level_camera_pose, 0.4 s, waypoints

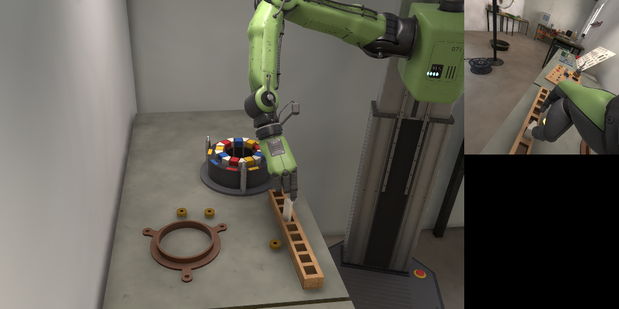R 151 601 862, 22 98 3, 16 0 -99, 20, tips 15 22 124, 15 71 125, 7 43 74, -10 40 66. Base. Camera 725, 1 50 86, 100 -2 0
R538650466522598503516500401020t500500500i500500500m500500500r500500500 B500500500

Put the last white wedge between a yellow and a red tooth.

R538660466524597504516500401019
